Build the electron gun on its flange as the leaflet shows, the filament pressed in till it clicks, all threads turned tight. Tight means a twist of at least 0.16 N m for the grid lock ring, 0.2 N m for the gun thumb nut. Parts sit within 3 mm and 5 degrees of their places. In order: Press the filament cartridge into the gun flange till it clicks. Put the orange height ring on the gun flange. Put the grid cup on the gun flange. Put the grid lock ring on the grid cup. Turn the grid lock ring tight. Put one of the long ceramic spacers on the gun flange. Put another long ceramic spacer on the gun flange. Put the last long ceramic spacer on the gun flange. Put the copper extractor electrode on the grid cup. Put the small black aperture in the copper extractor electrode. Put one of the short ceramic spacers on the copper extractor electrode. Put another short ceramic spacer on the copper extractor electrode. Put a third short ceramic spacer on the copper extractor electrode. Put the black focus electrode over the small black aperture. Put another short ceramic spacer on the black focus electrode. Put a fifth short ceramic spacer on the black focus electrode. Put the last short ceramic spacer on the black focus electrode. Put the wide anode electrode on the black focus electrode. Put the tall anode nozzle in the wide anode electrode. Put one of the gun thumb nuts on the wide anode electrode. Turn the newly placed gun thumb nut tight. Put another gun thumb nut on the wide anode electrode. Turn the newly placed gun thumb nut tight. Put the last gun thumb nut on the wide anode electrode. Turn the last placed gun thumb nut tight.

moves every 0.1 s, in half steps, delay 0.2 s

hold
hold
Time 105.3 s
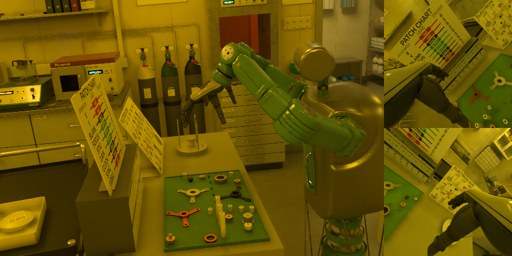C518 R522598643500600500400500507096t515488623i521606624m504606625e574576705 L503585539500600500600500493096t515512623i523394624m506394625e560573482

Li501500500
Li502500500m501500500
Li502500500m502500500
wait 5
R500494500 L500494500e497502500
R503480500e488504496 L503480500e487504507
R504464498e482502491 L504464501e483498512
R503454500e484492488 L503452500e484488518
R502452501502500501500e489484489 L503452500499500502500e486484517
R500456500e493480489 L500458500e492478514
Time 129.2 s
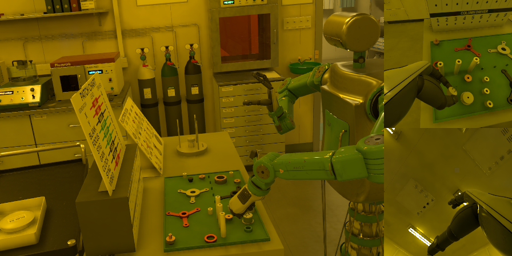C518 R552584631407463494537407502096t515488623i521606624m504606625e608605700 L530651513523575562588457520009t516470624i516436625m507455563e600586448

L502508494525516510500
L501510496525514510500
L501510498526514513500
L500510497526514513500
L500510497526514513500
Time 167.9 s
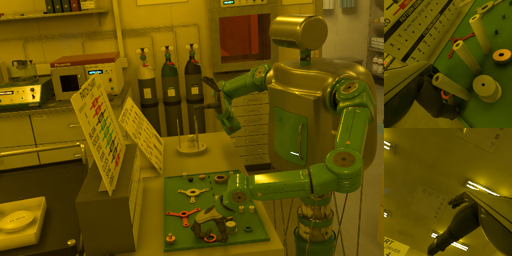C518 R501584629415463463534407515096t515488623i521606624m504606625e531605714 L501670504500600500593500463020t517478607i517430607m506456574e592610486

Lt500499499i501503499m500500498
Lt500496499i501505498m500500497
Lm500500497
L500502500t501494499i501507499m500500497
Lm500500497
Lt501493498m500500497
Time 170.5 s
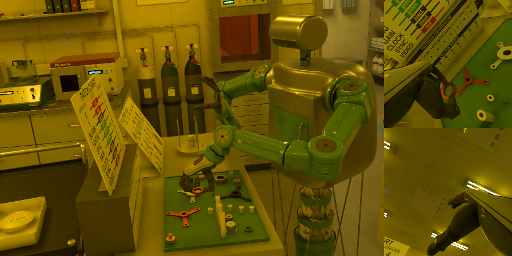C518 R501584629415463463534407515096t515488623i521606624m504606625e531605714 L493642534500600500600500498019t517477607i518431607m506455563e578602491

hold
L500500503
Lt501494498
L500500500
hold
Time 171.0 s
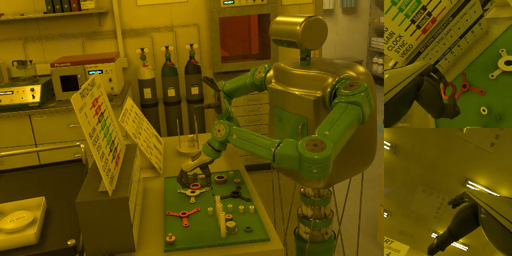C518 R502584629415463463534407515096t515488623i521606624m504606625e531605714 L492642536500600500600500502019t517477607i518431607m506455563e575603494

B498496499
B495488497
B491479495
B487470493
B484463491
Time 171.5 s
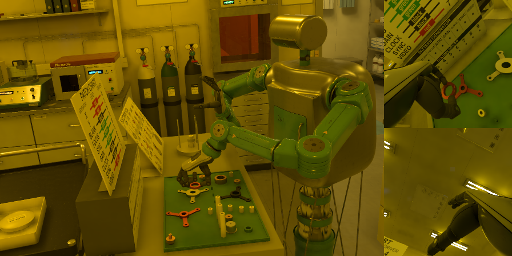C518 R502584637414463464534407514096t515488623i521606624m504606625e531605720 L491642545500600500600500500019t517477607i518431607m506455563e575602500

B481456490
B479451489
B477446487
B475443486
B474440486
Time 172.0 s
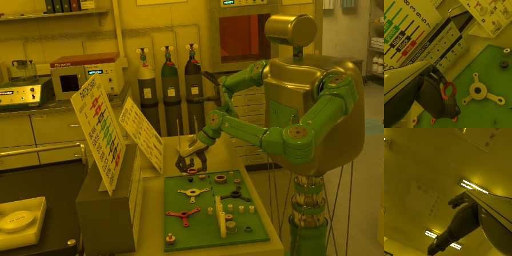C518 R503584667413463467534407513096t515488623i521606624m504606625e536605751 L489642575500600500600500497019t517477607i518431607m506455563e570603529

B473439485
B473439485
B474440486
B475442486
B476446487
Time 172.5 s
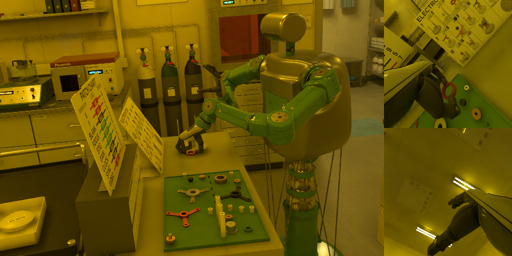C518 R507584711411463472535407511096t515488623i521606624m504606625e545605792 L488642620500600500600500491019t517477607i518431607m506455563e566602568

B478450488
B481456489
B484462491
B487469493
B490477495
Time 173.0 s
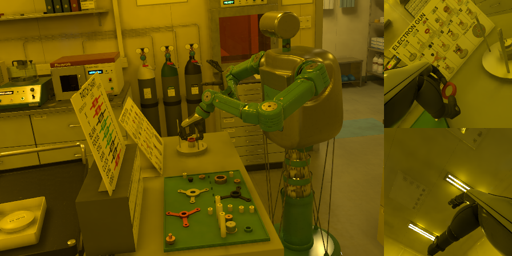C518 R513584747410463476535407509096t515488623i521606624m504606625e554605824 L489642657500600500599500486019t517477607i518431607m506455563e565602600

B494486496
hold
hold
hold
hold
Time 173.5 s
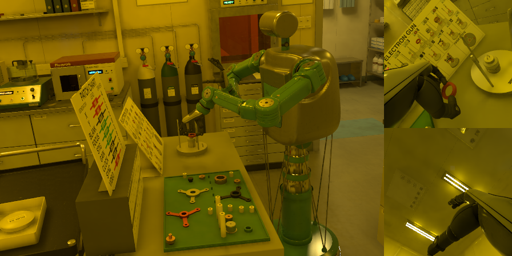C518 R514584753410463477535407509096t515488623i521606624m504606625e556605832 L489642663500600500599500485019t517477607i518431607m506455563e565602608

hold
hold
hold
L500486500
L499470504
